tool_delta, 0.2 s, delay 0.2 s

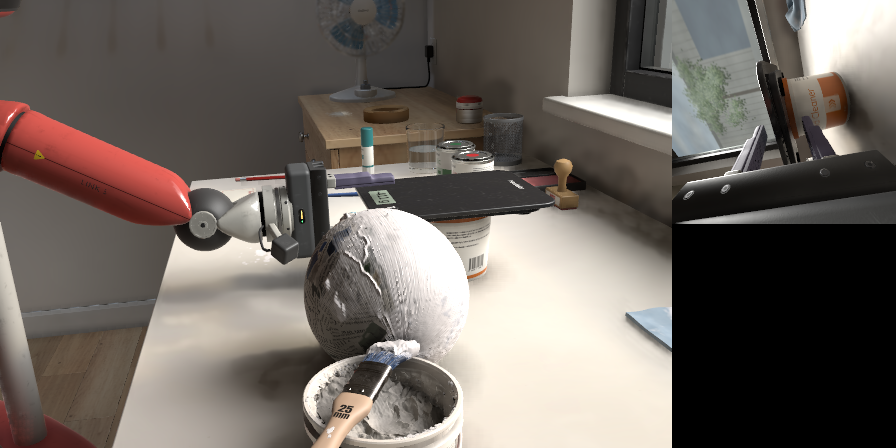R 48 241 799, 99 0 13, 0 100 0, 50. Camera 1091, -2 32 95, 100 6 0

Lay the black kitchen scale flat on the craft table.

R500500500500500500450
